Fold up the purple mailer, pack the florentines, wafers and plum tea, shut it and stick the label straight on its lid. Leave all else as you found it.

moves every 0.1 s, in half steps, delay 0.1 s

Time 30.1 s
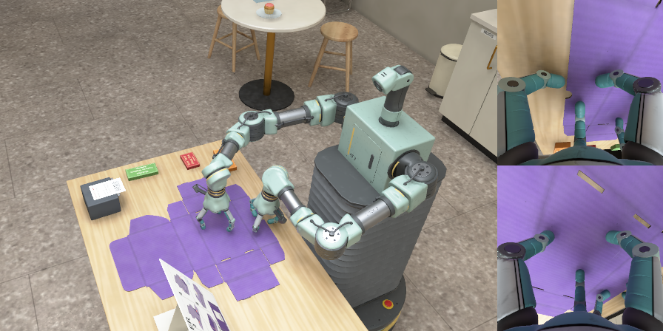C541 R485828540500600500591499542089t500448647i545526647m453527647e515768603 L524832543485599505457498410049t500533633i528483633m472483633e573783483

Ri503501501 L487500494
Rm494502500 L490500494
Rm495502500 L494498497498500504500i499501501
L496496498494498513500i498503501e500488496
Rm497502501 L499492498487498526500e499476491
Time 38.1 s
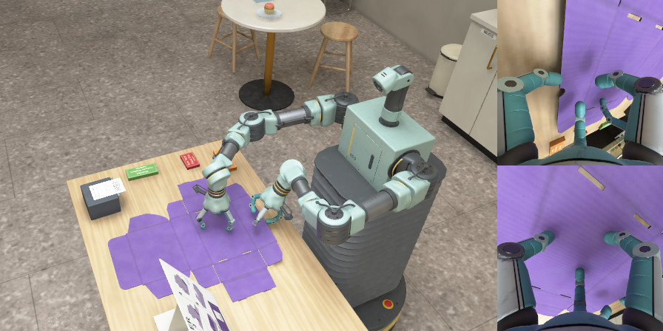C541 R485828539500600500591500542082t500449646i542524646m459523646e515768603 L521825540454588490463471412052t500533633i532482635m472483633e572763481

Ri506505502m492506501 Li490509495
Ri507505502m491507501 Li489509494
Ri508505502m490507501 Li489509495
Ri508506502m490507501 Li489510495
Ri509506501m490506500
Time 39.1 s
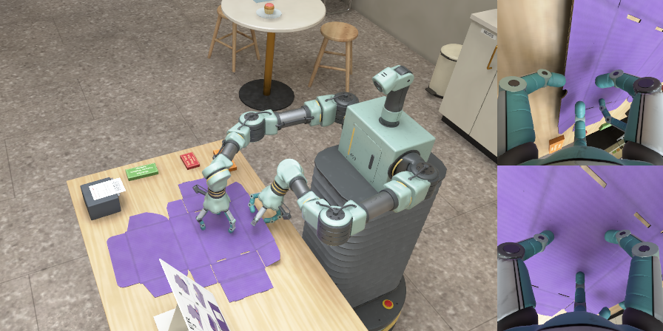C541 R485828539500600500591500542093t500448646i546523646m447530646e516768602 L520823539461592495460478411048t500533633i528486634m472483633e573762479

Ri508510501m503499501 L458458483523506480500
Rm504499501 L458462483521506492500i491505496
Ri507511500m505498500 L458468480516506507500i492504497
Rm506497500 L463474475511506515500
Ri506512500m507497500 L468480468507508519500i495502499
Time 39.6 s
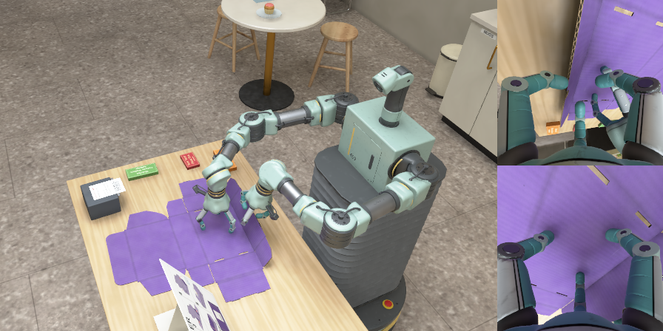C541 R485828539500600500590500543093t500448646i547524646m449530646e516768602 L512815536471595511454496411046t500533633i524487631m472483633e575762476

Rm508496501 L473484460505510520500i497502499
Rm509496501 L477490456503514521500i499503500
Ri504511501m510495501 L479494452502514520500i501503500
Rm511495501 L479500452499514519500i502503500
Ri502509501m511495500 L477506456500512516500i503503500
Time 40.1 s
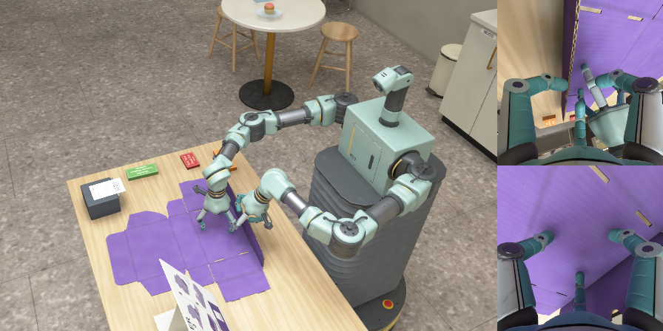C541 R486828539500600500590500543094t500448646i549527646m450529646e515768603 L507813527459590517448492415046t500533633i523484632m472483633e582765468

Ri501508501m511495500 L473510460499510514500i503503500
Ri500508501m511495500 L474512467500508512500i504503501
Ri500507501 L500502484500506507500i505503502
L531488505i506503502
Ri499507501 L556480521i506502502
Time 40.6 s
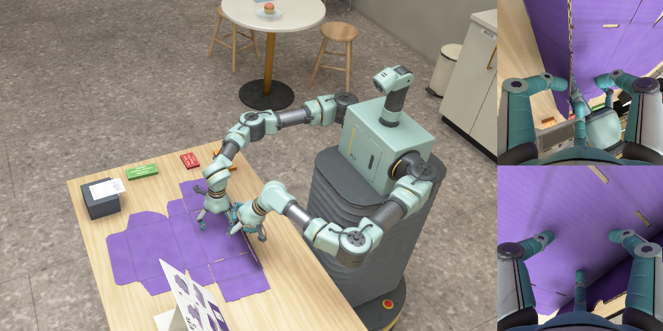C541 R486828539500600500590499543091t500448646i548528647m455526646e516768603 L504814521453586519443487419047t500533633i526486632m472483633e586768464

Ri498506501 L567478528i505501502
L570482529i503500501
Ri497505501m507496501 L568482530i501500501
L560470528
Ri496505501 L551458524i498499499
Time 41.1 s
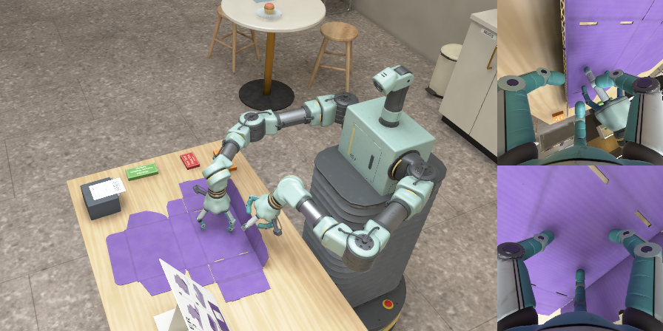C541 R486828539500600500590499543090t500448646i548528647m455526646e515768603 L517810526452586519443487419050t500533633i531486634m472483633e589766461

L532462516i497498499
Ri495504500m506496500
hold
Rm506497500
Ri494504501
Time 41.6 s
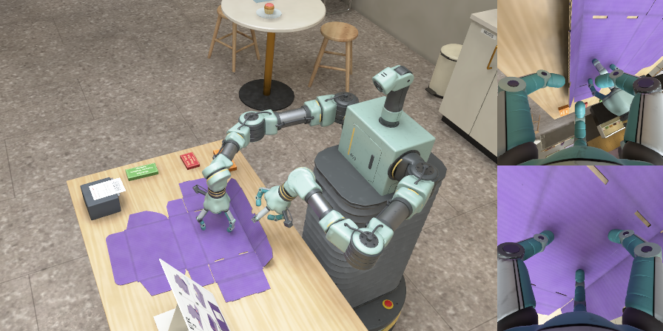C541 R486828539501600500590499543090t500448646i548528646m455526646e515768603 L523805529452586519443487419049t500533633i529484634m472483633e590763460

R503512505t500495500i498506501m503499501 L499498503
R501476506t500487501i506510501m494504502 L501500513497492495500
R503434510498504501500i509512501m491506502 L499504526496482489500
R504398528496510500500t500492500i510507500m490507501 L500506537494474482500
R508384551495516499500i505498499m493504498 L502506540494472482500
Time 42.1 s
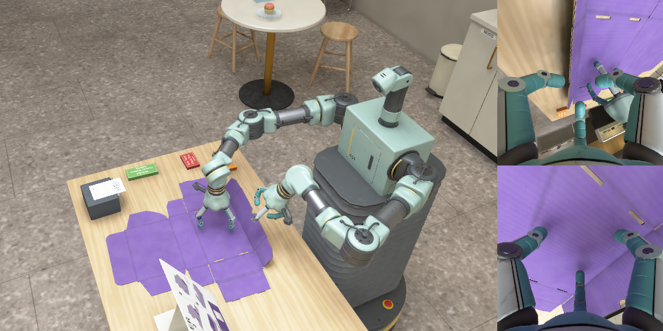C541 R485820540501600500591500541112t500436647i555538647m447531649e515763605 L522806531456589514449488415049t500533633i529484634m472483633e585760464

R511400579493526495500i502495499 L505508541493474481500
R512418597492532493500 L502508540493474483500
R512432609491536492500i500498500 L500510539493474481500
R512438613491536492500 L499508538494472482500
R515440614491536492500 L500508537493472481500
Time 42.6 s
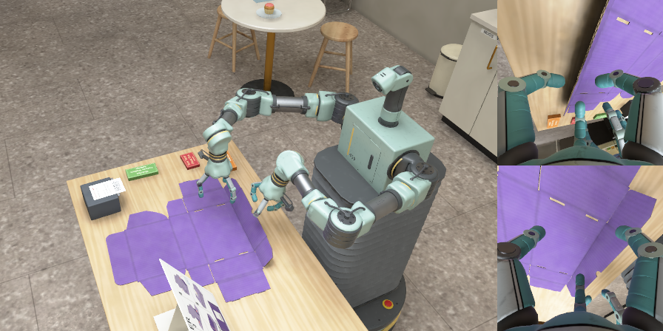C541 R488801563504600492599497517115t500435647i557533647m443533646e512755629 L522809540468595501468491406049t500533633i529484634m472483633e575756477

R515438614492538491500 L502508536494474482500
R516438611492538491500 L503508537494474482500
R514442605492536491500 L498510533495476484500
R511458575494524494500 L488526519496482489500
L478542501
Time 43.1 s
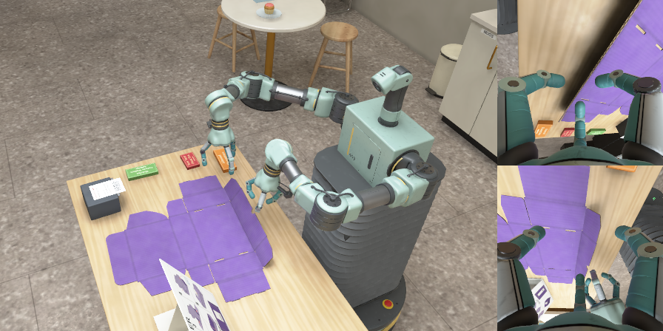C541 R490791583507599484599492493114t500435647i557533647m443533646e516753653 L522811547480598493483490402049t500533633i529484634m472483633e568755489

L471552489
L469552486
L471544486
L479534491
L490518494
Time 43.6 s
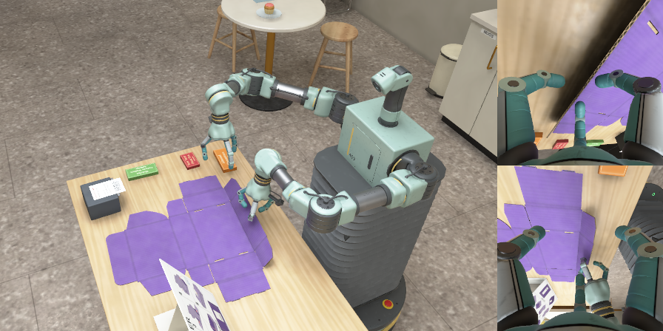C541 R490790584507599484599492492114t500435647i557533647m443533646e516752654 L515822545481598493484490402049t500533633i529484634m472483633e566762491

hold
L502500499
hold
hold
hold
hold
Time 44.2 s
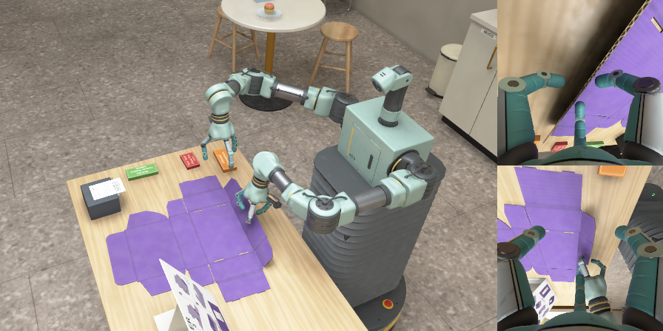C541 R490790584507599484599492492114t500435647i557533647m443533646e516752654 L514823545481598493484490402049t500533633i529484634m472483633e566763491

L503496498
L505496497
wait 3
Lt500496504i492504504m508505504
Lt500492503
Li489506500m506504504
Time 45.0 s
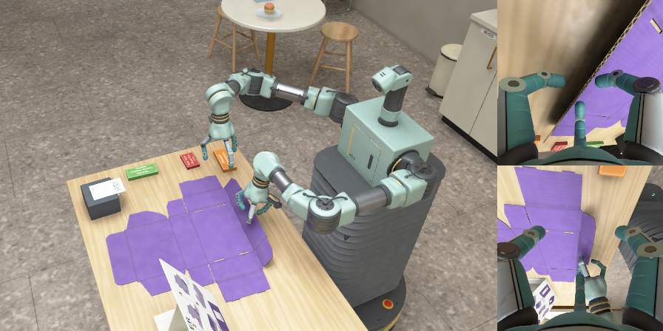C541 R490790584507599484599492492114t500435647i557533647m443533646e516752654 L515823544481598493484490402044t500531636i526485636m474485636e567763491

Lt500496501i485509491m501500504
Li485509490m497498504
Li486509489m496497505
Li487508488m495497504
Lt500498497i487507487m496497504
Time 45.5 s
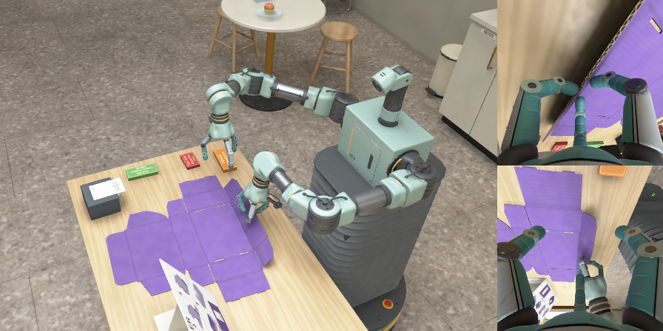C541 R490790584507599484599492492114t500435647i557533647m443533646e516752654 L515823544480598493484489402027t500525637i509495629m474486642e566763491

Lt500499497i487507487m495497504
Lt500499497i488507487m496497503
Lt500497496i489507486m496497502
Lt500495496i489507486m498497502
Lt500492495i489506486
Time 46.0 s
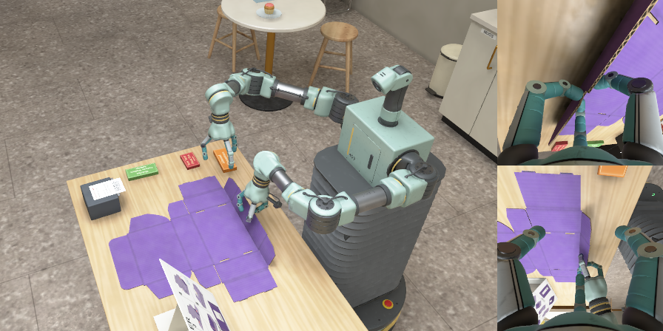C541 R490790584507599484599492492114t500435647i557533647m443533646e516752654 L515823544480598492483489402029t500527633i503498622m467482647e566762491

hold
hold
hold
hold
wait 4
L521492484502508499500
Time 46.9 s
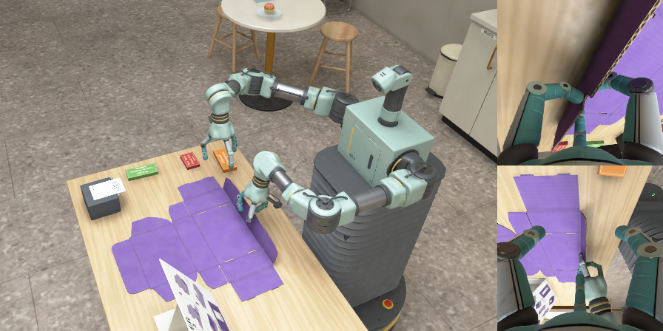C541 R490790584507599484599492492114t500435647i557533647m443533646e516752654 L515823544480598492483489402029t500525631i501497620m466480649e566762491

L537484467502520499500
L550484455502528499500
R505496497 L555488452502532499500
L556494454500532500500
L553496456500532500500t500499505m507502496
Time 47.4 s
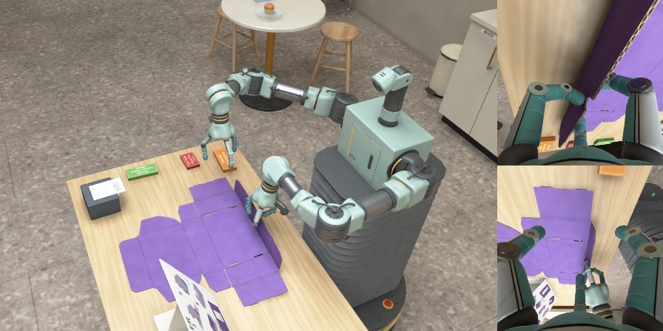C541 R490790584507599484599492492114t500435647i557533647m443533646e516752654 L524821536479598497465489407028t500524631i500498619m464481649e573761478

L539498471499522498500t500498506m508501496
L521498484501512497500t500498506m510500496
Lt500496503i493505490m513499496
Lt500495499i492505489m516498497
Lt500496496i492505488m517497497
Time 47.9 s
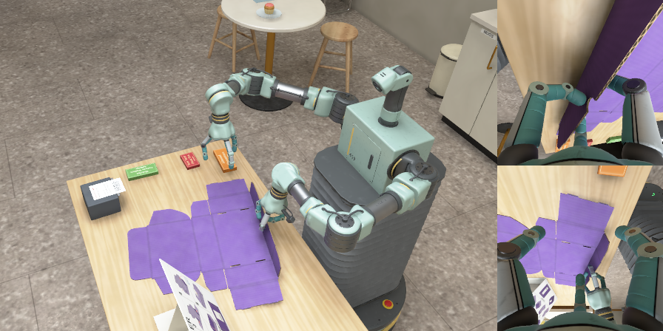C541 R490790584507599484599492492114t500435647i557533647m443533646e516752654 L528821532479598499456490411023t500524638i499499617m469483645e577761473

hold
hold
hold
hold
L526498489499506498500
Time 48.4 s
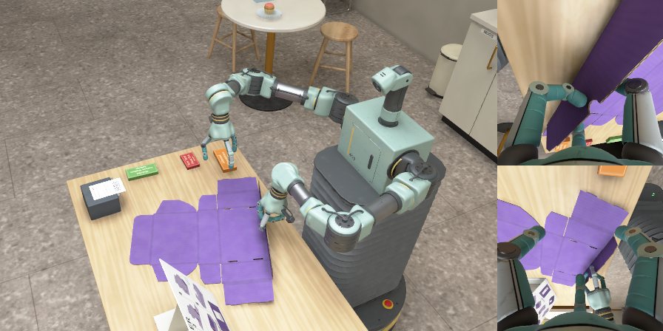C541 R490790584507599484599492492114t500435647i557533647m443533646e516752654 L528821532479598499456490411020t500524636i499500615m477481644e577761473

L550498478499512498500
L570498469499520498500
L575498466500524500500
L574498469500526500500
L570498469500526500500e549494453
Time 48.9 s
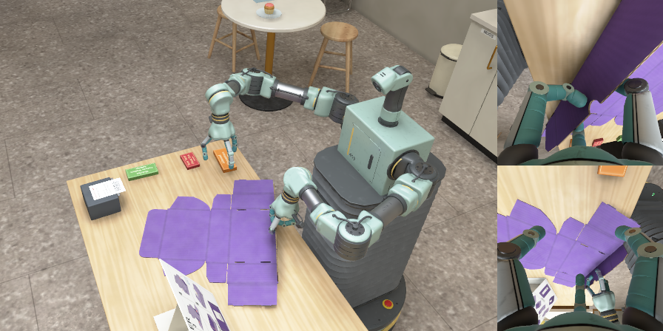C541 R490790584507599484599492492114t500435647i557533647m443533646e516752654 L541821527479598502445489417020t500524636i499500614m477481644e586761464

L548498479499518498500
L526498489499510498500
hold
L503498501
hold
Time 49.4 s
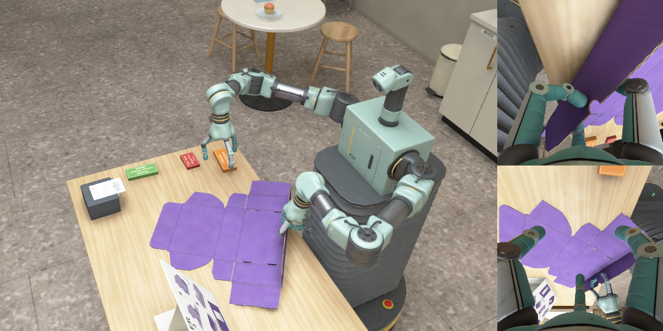C541 R490790584507599484599492492114t500435647i557533647m443533646e516752654 L547821525479598503438489422020t500524636i499500614m477481644e590760460

B499500500
B491502500
B476506499
B461510499
B453511499
B456510499
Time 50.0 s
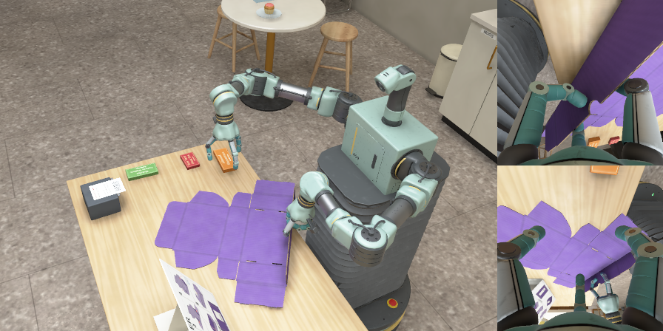C541 R503790587507599484599492492114t500435647i557533647m443533646e529752657 L560821527479598503438489422020t500524636i499500614m478481644e603759463

B468507499
B485504499
hold
hold
hold
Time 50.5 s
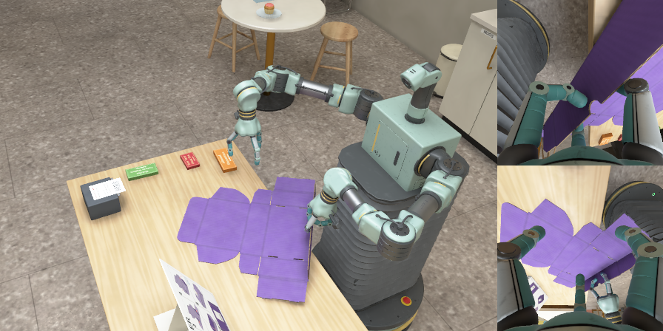C541 R511790589507599484599492492114t500435647i557533647m443533646e538752658 L568821529480598503438490422019t500524636i499500614m478481644e611760465

hold
hold
hold
hold
hold
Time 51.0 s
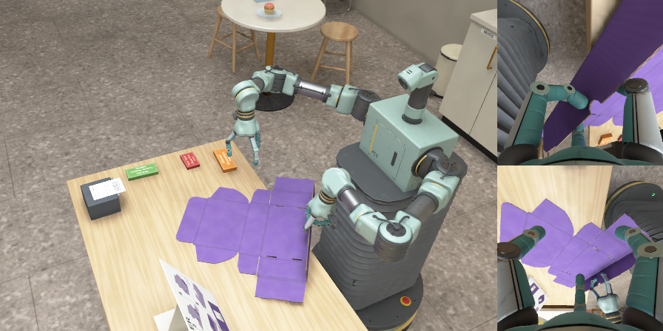C541 R512790589507599484599492492114t500435647i557533647m443533646e538752659 L568821530479598503438489423020t500524636i498500612m478481644e611760465

hold
hold
hold
L513502474500514500500
L519504450500526500500
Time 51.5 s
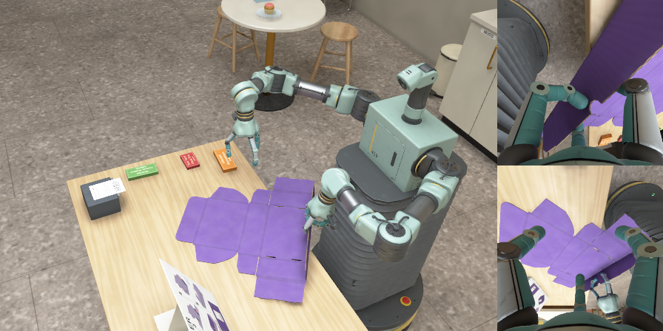C541 R511790589507599484599492492114t500435647i557533647m443533646e538752659 L568821529479598503438489423020t500524636i498500612m479481644e611760464

L524506426502538499500
L520504422502542499500
L508502422500544500500
L494498422500546500500
L485498426500546500500
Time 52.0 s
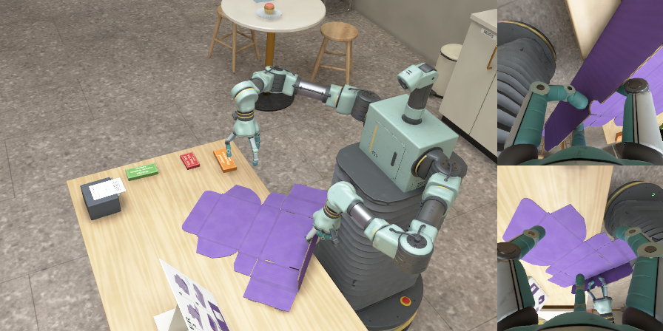C541 R511790589507599484599492492114t500435647i557533647m443533646e538752659 L571823514481598509419489443020t500524636i498500612m478481644e627760453

L478496430500546500500
L475498441498546501500
L472496451497546499500
L468498465499546498500
L469498474499544498500
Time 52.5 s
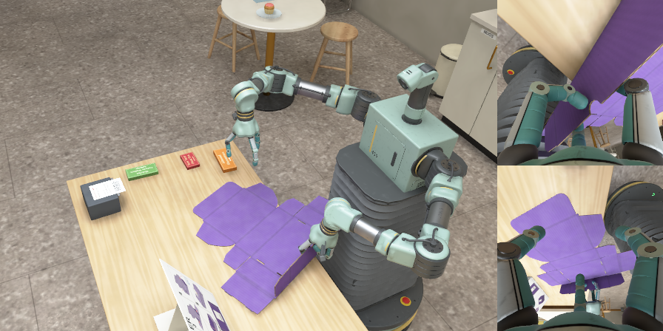C541 R511790589507599484599492492114t500435647i557533647m443533646e538752659 L566822501485598515404489473020t500524636i498500612m478482644e632758451

L478498485500532500500
hold
hold
hold
L493498504498516501500
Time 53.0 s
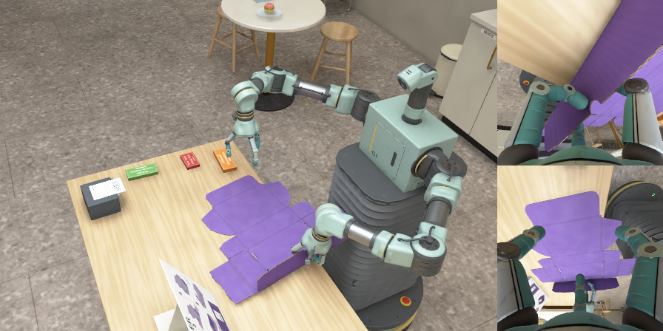C541 R511790589507599484599492492114t500435647i557533647m443533646e538752659 L562822498488598518401489490020t500524636i498501612m478482644e630758452

L481500504497530499500
L469500502496542498500
L463498496494542497500
L460496486489542497500
L459494477484540496500
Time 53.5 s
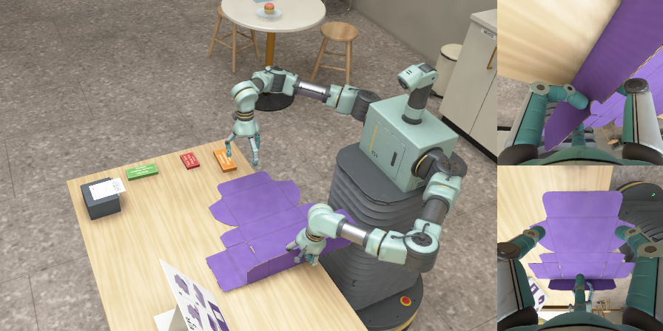C541 R511790589507599484599492492114t500435647i557533647m443533646e538752659 L557823498493598518401491513020t500524636i498500612m478482644e623756456

L454494473479540496500
L450494473476540495500
L445496476476538498500
L442496480474538499500
L437496483475538501500
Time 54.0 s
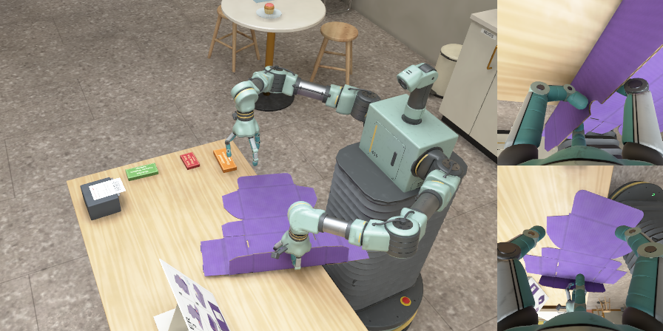C541 R511790589507599484599492492114t500435647i557533647m443533646e538752659 L545822492500600503410498544020t500524636i498500612m478482644e611751466

L435496487475538501500
L430496490477538504500
L427496494479538503500
L426496496480538505500
L430496499480536505500t500501501m483501504
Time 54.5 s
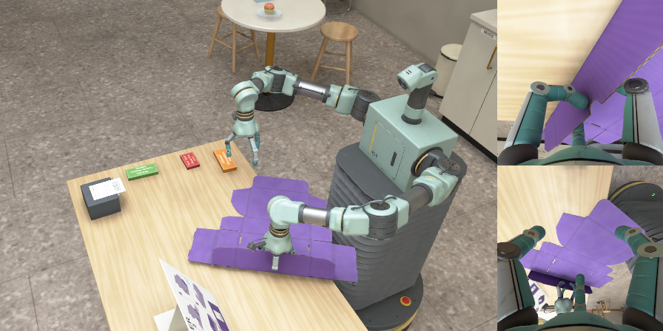C541 R511790589507599484599492492114t500435647i557533647m443533646e538752659 L531822489498599489424506565020t500524636i498500612m478482644e598749479

L452496500485526506500t500500499m478503504
Lt500499496m474503502
Lt500499497i494503492m492500501
Lt500497496i494503491m507498499
Lt500494495i494503490m519496498
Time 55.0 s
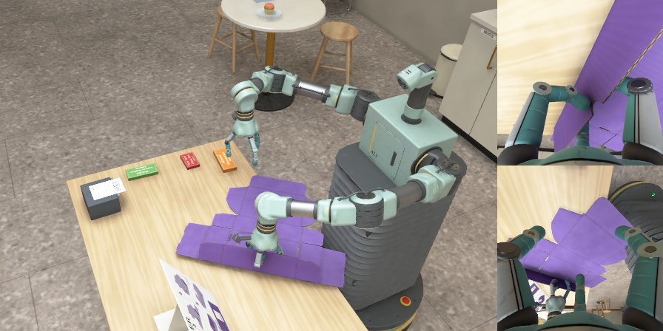C541 R511790589507599484599492492114t500435647i557533647m443533646e538752659 L522822489494598482435510575036t500526634i496502609m455485648e594750484

hold
Lt500496502m515497498
Lt500493502m514498498
Lt500490501m512499500
Lt500488497m508501501
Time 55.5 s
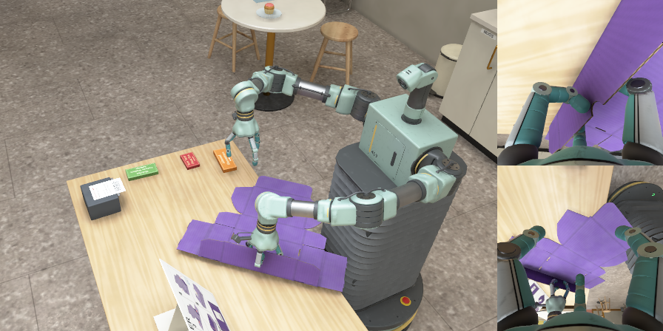C541 R511790589507599484599492492114t500435647i557533647m443533646e538752659 L522822489494598483434509575024t500525636i497502607m474480646e594750484

Lt500488494m502503502
Lt500492495m496505502
hold
hold
Lt500506502m498496497
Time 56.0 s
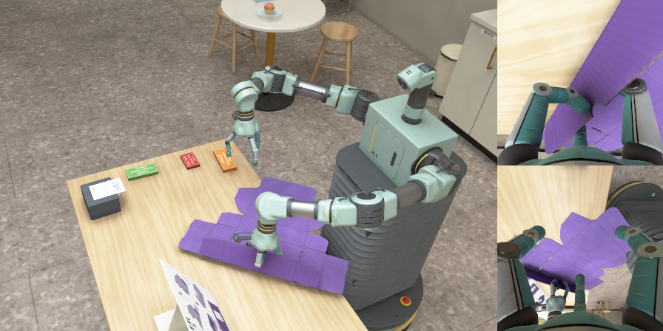C541 R511790589507599484599492492114t500435647i557533647m443533646e538752659 L522822489494598483434509575024t500521635i495501606m469485648e595750484

Lt500508501m496492497
Lt500508500m496489496 B503499500
Lt500503497m498490497 B513498500
Lt500498497m501494499 B524495501
Lt500492495m505501501 B531494501
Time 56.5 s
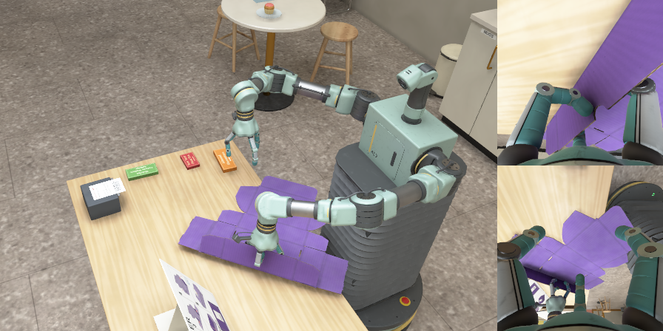C541 R508789588506599484599492492114t500435647i557533647m443533646e533752657 L519821488493598482434509575037t500530635i494504602m466475644e590750483

B528494501
Lt500493502m505510503 B519497501
Lt500488500m503513503
Lt500484498m502515503
Lt500482493m506512502
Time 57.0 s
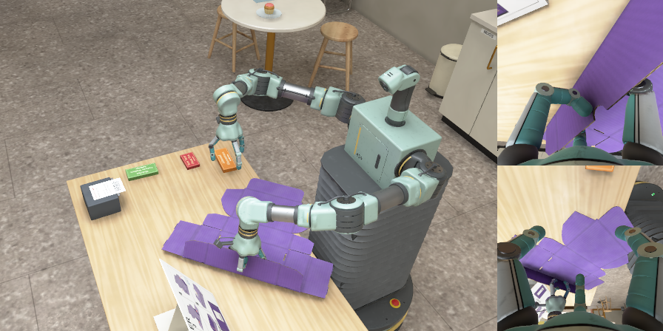C541 R498790585507599484599491492114t500435647i557533647m443533646e525752656 L510822485494598483434509575029t500526637i494503603m466485647e583749480

Lt500486493m509504500
Lt500494496m513493498
hold
L502500499
hold
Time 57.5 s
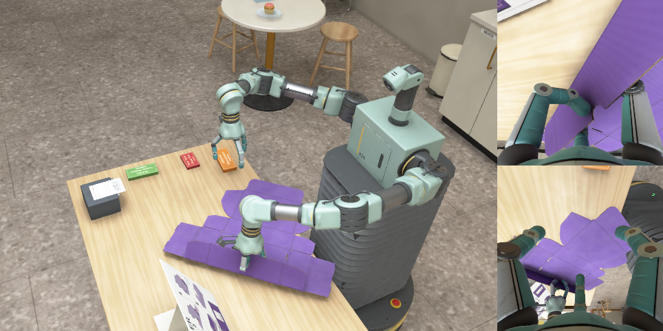C541 R498790585507599484599491492114t500435647i557533647m443533646e525752655 L510822485494598483434509574020t500520636i496501603m474488647e583750481

hold
hold
hold
R502498499 L500498500498502501500
L487498505490510503500
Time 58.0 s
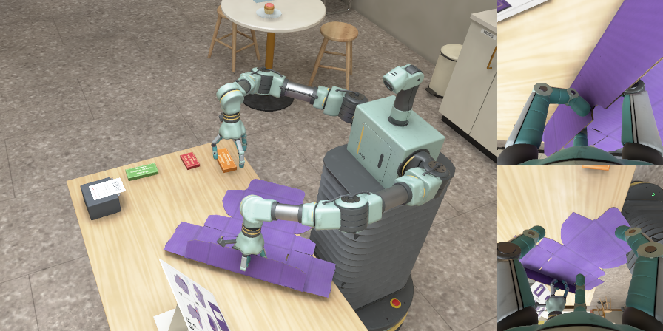C541 R499790586507599484599492492114t500435647i557533647m443533646e525752655 L511822485494598482434509574019t500521636i496501603m474488647e583750481

L471498510482520508500
L458500515475528510500
L453500518475532512500
L453500523478536510500
L455500526483538510500
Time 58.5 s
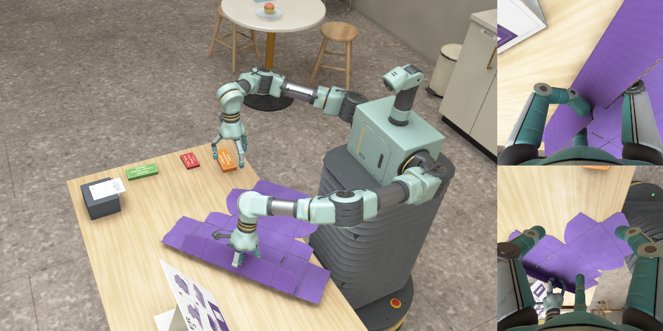C541 R499790586507599484599492492114t500435647i557533647m443533646e525752655 L501822488483594471448517584019t500521636i496501603m474488647e579750488

L464498530489540509500
L471498538494542506500
L478496543496542505500
L481498548496542505500
L492498553498542504500
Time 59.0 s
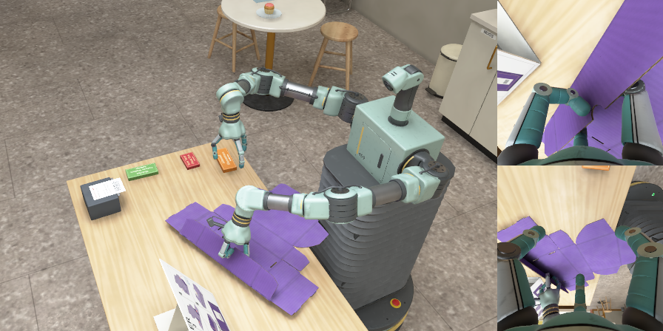C541 R499790586507599484599492492114t500435647i557533647m443533646e525752655 L494822495472592473472519594019t500521636i496501603m475488647e577751490

L504498560499544503500
L514496564498544501500
L517496562498540501500
L514496545498528501500
L509498523501514502500
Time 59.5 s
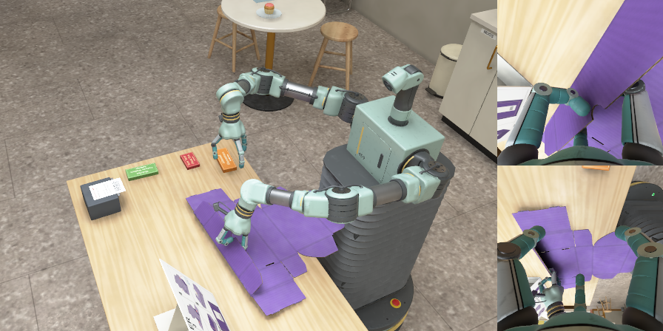C541 R499790586507599484599492492114t500435647i557533647m443533646e525752655 L495822508464592482502520598019t500521636i496501603m475488646e578750489

hold
hold
hold
L503504498t500504502i496503497m495495500
L503508498t500501501i498501499m498498500
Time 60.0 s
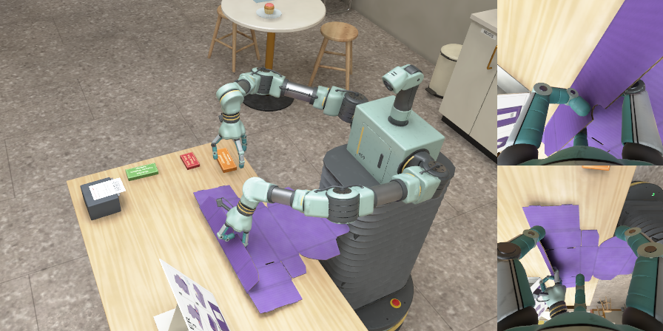C541 R499790586507599484599492492114t500435647i557533647m443533646e525752655 L495822510464592483505520598020t500522637i496502603m474488646e578750489

L503512498t500500499i500499500m500499500
L503508501t500500498i501499500m501500500
L503504501t500502499i502498501m499500501
Lt500504499i502498501m497499501
L504494500t500515499i520488525m484490501
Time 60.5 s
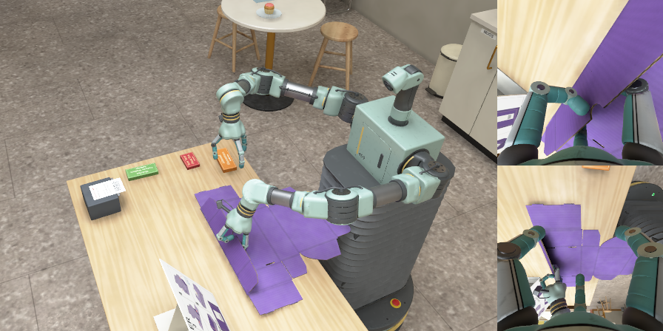C541 R499790586507599484599492492114t500435647i557533647m443533646e525752655 L495824510464592483505520598022t500526637i499500604m472486647e578751489

L504488500t500521506i537478541m475484501
L507480500t500530508i559466537m472482500
L507472500t500515508i543476519m481488499
L511460503t500503504i516492504m492494498
L514448504i495503500m500499499
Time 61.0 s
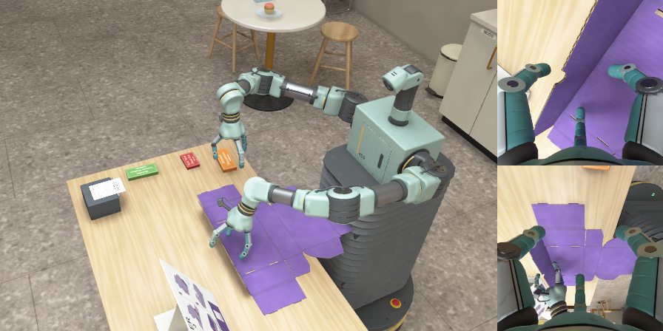C541 R499790586507599484599492492114t500435647i557533647m443533646e525752655 L496821510463591483505520598103t500553646i552470647m443468648e579749488

L517432506t500496500i491505500m503501499
L517418506t500500499m505502499
L521400509t500501500m505503499
L523392508m506503500
L520416507m506503500
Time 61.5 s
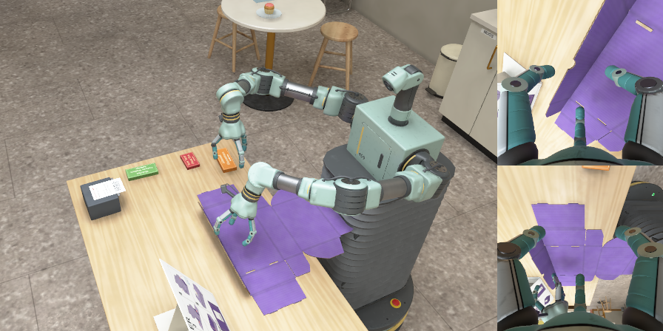C541 R499790586507599484599492492114t500435647i557533647m443533646e525752655 L499803512463591483505520598091t500551646i544475647m449470646e582737488

Lm506504500
Lm506503500
hold
Lm502501500
hold
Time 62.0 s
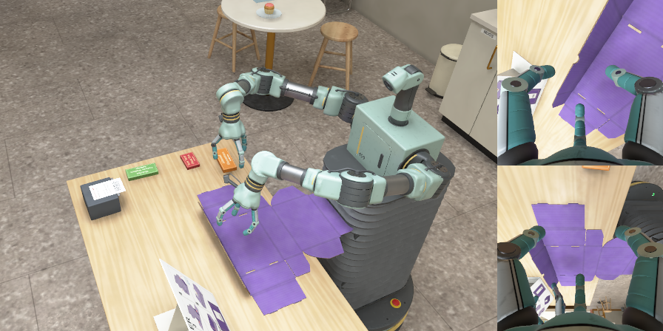C541 R499790586507599484599492492114t500435647i557533647m443533646e525752655 L500798513463591483505520598085t500551646i544475647m456474646e583733488

hold
B497501500
B490503500
B485505501
B487505501
hold
